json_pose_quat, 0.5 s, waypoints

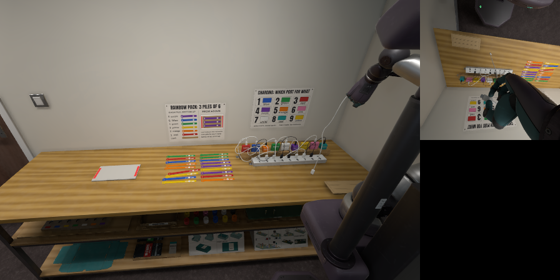R 453 -117 540, 86 -34 -38, -25 36 -90, 2, tips 18 34 106, 19 58 108, 7 46 62, -10 43 55, -22 42 51. Base. Camera -380 531 823, 85 0 -52, 0 -100 0
{"arm": {"position": [0.453, -0.117, 0.540], "rotation": [0.367, -0.379, 0.739, -0.419], "gripper": 0.002, "thumb": [0.018, 0.034, 0.106], "index": [0.019, 0.058, 0.108], "middle": [0.007, 0.046, 0.062], "ring": [-0.010, 0.043, 0.055], "little": [-0.022, 0.042, 0.051]}, "base": [0.000, 0.000, 0.000]}

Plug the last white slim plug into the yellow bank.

{"arm": {"position": [0.478, -0.117, 0.464], "rotation": [0.375, -0.373, 0.741, -0.412], "gripper": 0.000, "thumb": [0.020, 0.044, 0.102], "index": [0.020, 0.050, 0.104], "ring": [-0.011, 0.044, 0.055]}}
